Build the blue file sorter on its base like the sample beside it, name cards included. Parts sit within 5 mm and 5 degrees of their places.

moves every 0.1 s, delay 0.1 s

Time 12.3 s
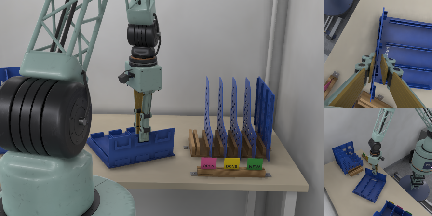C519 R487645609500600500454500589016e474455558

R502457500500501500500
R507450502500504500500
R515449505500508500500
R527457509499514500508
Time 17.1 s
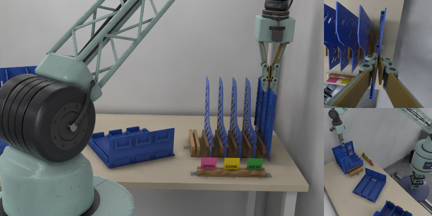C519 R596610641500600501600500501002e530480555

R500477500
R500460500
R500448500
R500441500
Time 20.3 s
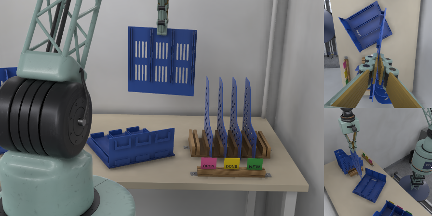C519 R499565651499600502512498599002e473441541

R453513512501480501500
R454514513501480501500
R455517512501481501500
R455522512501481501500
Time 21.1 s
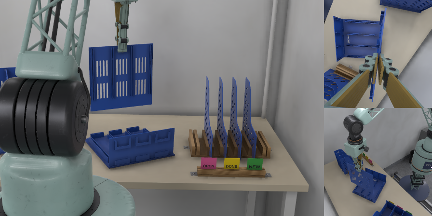C519 R464584660500600502459498591002e457447552

R490547503501496502500
R496536501
R499523500
R501510499501500500500
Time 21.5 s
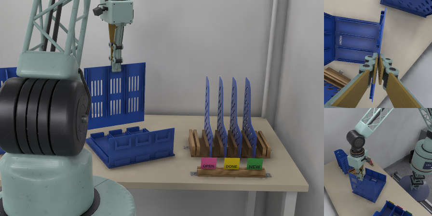C519 R460602662498600503454497589002e455453559

hold
hold
hold
R499502500
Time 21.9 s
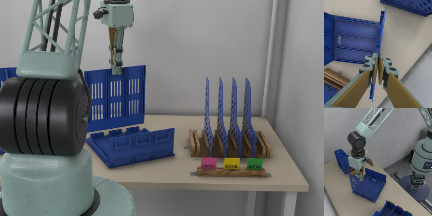C519 R460603662498600504454496589002e455454560

R499505499
R499507499
R500508500
R500509500
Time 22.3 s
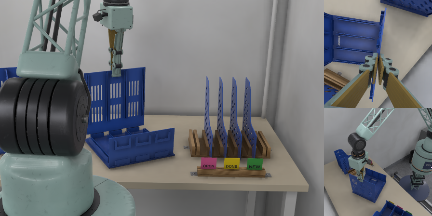C519 R460605661498600504454496589002e455455561

R500510500
R500509499
R500508499
R500506500
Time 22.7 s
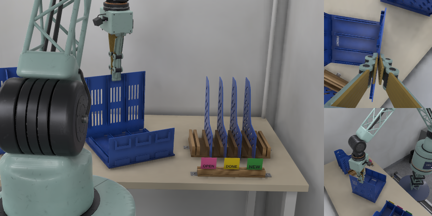C519 R460609661498600504454496589002e455456562

hold
R500501500
hold
R500501500500500500518
hold
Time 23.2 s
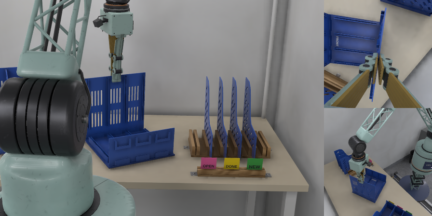C519 R460610661498600504454496589002e455457563

hold
hold
R500498500
R500490500
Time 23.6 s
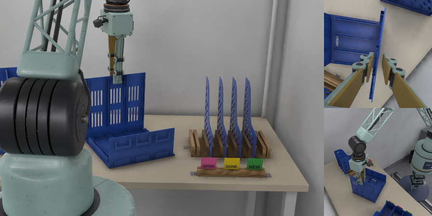C519 R460610661498600503454496589024e455457563

R500478500
R500462500
R503453499500502500500
R513457499500509500500
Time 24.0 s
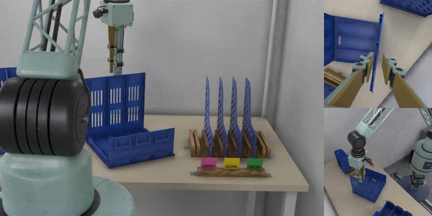C519 R460600662498600504454496589024e455453560

R526469498499517500500
R538487497498525501500
R546497496498530501500
R550503495498533501500
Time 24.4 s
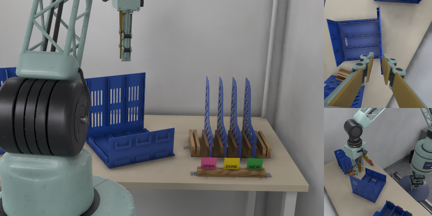C519 R471589660498600504479496598024e459449554

R550504495499533501500
R549504495499533500500
R549503495499533499500
R548504496498533499500
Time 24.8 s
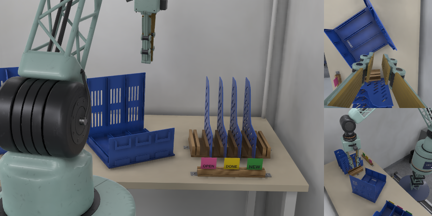C519 R491590658498600503526498596024e469450554

R549504495498532499500
R549503496499532499500
R548503495499532499500
R549503495499533499500
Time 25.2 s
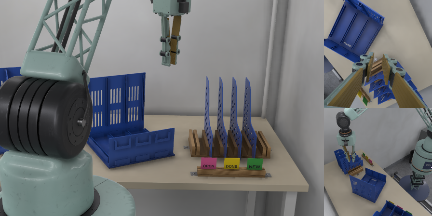C519 R511591656498600501567500574024e480453554

R549504495499533499500
R549503496500532499500
R548503496500532498500
R546506496499531498500
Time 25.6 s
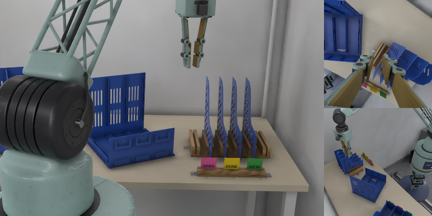C519 R531592654498600501593501536024e490456555

R540509496499527499500
R527514497500518499500
R514517498500509498500
R504513500500503498500
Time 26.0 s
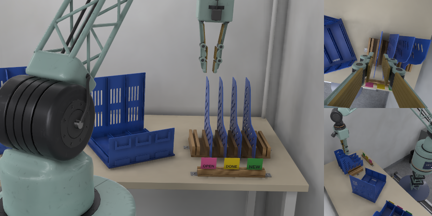C519 R546597652498600500600502503024e499461556

hold
hold
hold
hold
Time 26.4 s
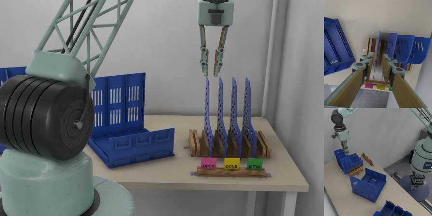C519 R546599652500600500600500501024e500462557

hold
R500508500
R500517500
R500525500
R500526500
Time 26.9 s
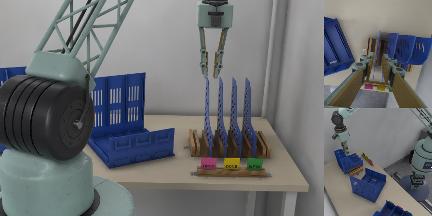C519 R546602652500600500600500502024e500464558

R500525500
R500520500
R500511500
hold
